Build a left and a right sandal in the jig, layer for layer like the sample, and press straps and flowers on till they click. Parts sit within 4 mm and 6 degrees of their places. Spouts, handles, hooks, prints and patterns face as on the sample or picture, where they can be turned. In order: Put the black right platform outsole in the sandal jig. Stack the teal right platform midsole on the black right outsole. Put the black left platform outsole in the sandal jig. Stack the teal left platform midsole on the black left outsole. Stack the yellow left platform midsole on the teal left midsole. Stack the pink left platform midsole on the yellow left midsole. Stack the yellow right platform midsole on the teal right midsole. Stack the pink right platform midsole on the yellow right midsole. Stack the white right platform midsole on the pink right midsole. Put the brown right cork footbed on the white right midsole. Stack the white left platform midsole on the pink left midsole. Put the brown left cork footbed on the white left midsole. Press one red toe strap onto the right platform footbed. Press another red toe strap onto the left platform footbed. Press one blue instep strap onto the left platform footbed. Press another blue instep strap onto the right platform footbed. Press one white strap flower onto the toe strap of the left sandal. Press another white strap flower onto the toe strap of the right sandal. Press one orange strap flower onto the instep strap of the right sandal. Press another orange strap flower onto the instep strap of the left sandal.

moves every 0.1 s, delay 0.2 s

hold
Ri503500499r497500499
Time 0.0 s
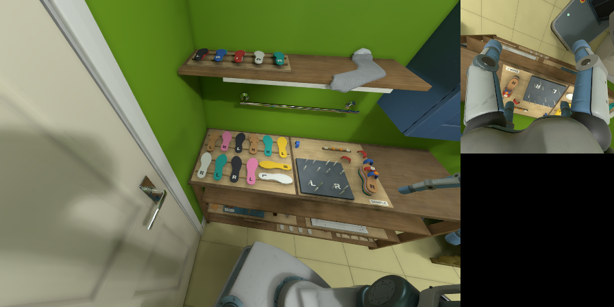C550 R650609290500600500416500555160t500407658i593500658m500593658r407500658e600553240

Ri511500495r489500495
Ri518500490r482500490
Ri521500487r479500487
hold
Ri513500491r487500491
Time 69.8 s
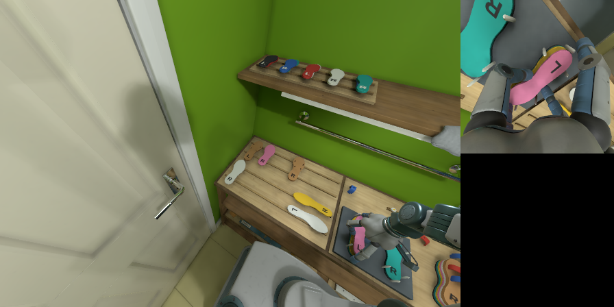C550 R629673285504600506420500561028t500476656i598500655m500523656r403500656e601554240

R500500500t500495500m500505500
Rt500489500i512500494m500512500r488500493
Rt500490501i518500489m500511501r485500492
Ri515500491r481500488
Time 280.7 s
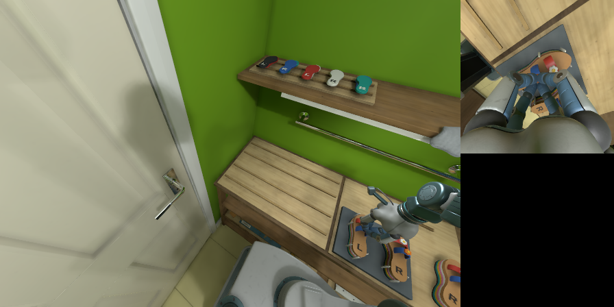C550 R631659288500600501594500467003t500490659i512500658m500512658r488500659e600554237

R500514500t500508496i491500495m500491495r511500494
Rt500512494i485500491m500485491r516500491
Rt500514492i481500489m500481489r520500488
Rt500514493m500483490
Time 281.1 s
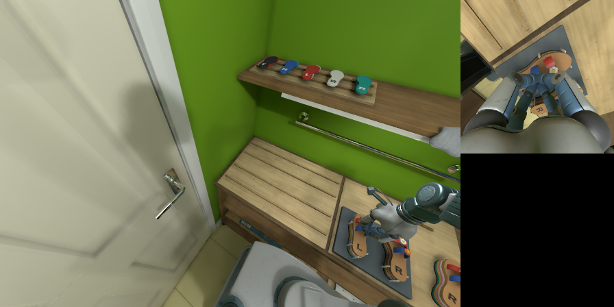C550 R632659289500600502594500466001t500491659i511500659m500511659r489500659e601554238

hold
hold
R501507499t500509495i487500492m500488492r514500491
R501501499t500488500i508500499m500509499r492500498
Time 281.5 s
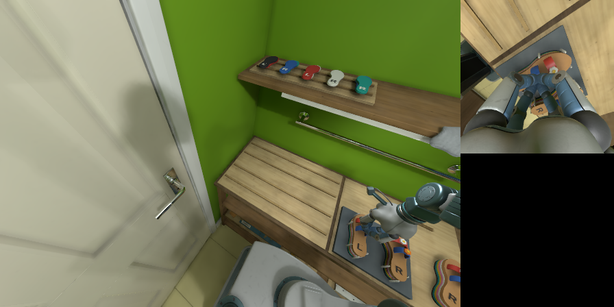C550 R631659289500600501594501467000t500492658i511500658m500510658r489500659e601554238

R501495500t500463501i532500500m500533500r468500499
R500488500t500462501i538500500m500539501r462500500
R499480500t500470499i533500500m500533500r467500500
R500476499499500500500t500486498
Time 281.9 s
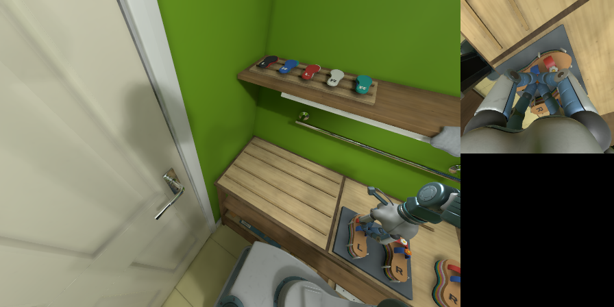C550 R631658288500600501594501467037t500470659i526500658m500526658r474500658e599553236

R500472496
R498470489
R496474477
R494482467
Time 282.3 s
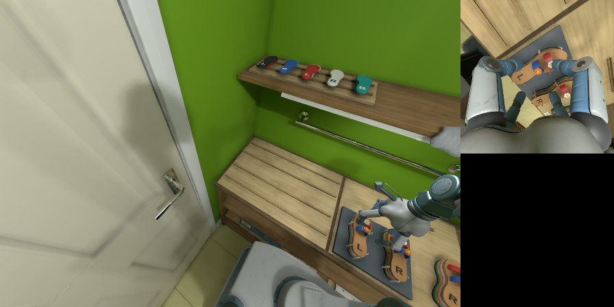C550 R631647287500600500594500467083t500449658i551500658m500551657r449500658e595552230

R494490469
R496495478
R498498489
R499500496
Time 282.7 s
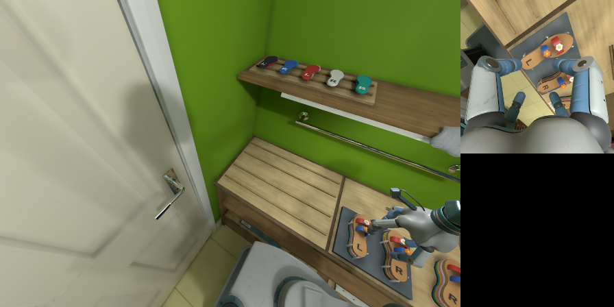C550 R629640275500600500594500466084t500449658i551500658m500551657r449500658e589552219

R500500499
hold
hold
hold
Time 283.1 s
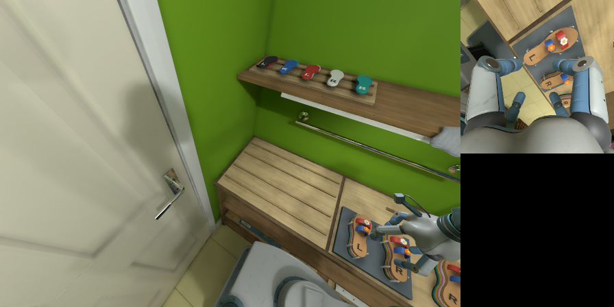C550 R628639273500600500594500467084t500449658i551500658m500551657r449500658e588552217

hold
hold
hold
hold
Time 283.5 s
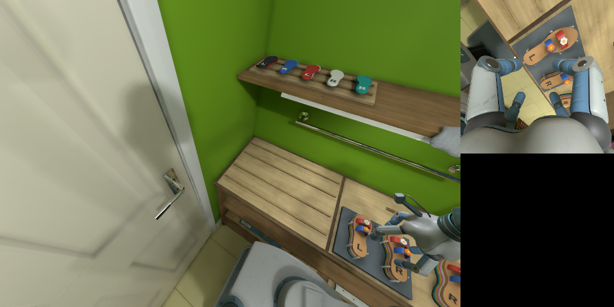C550 R628639273500600500594500467084t500449658i551500658m500551657r449500658e588552218

hold
hold
hold
hold
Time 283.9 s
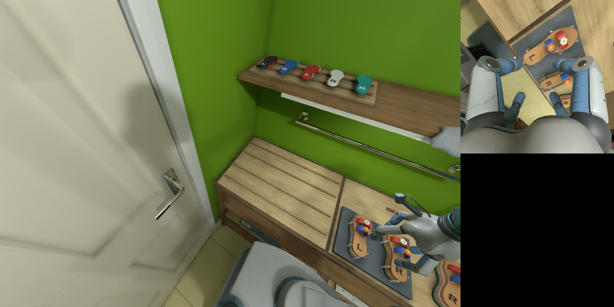C550 R628639273500600500594500467084t500449658i551500658m500551657r449500658e588552218

done
